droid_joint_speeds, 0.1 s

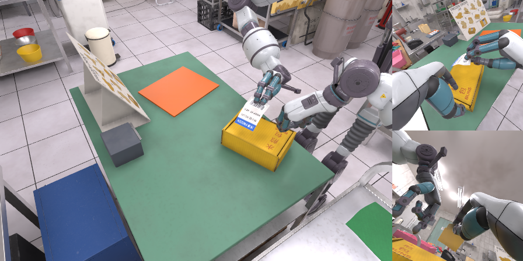R joints 52 55 -92 124 94 64 -55, 536 -60 174, 87 43 -26, 24 10 96, 0, tips 22 49 153, 30 66 154, 6 65 154. L joints 55 49 -59 130 48 -74 51, 497 59 134, -20 -14 -97, -91 40 13, 29, tips 21 -24 154, 22 -93 155, 9 -54 93. Torso joints 543. Base. Camera 1068 398 731, -35 -60 -72, -86 52 -1

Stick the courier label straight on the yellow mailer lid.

[-0.05, -0.10, -0.01, -0.14, -0.09, 0.01, 0.06, 1.00, 0.000, 0.000, 0.000, 0.000, 0.000, 0.000, 0.000, 0.000, 0.000, 0.17, -0.05, -0.05, -0.14, 0.19, 0.06, -0.54, 0.75, 0.000, 0.000, 0.000, 0.000, 0.000, 0.000, 0.000, 0.000, 0.000, 0.000, 0.000, 0.000, 0.00]
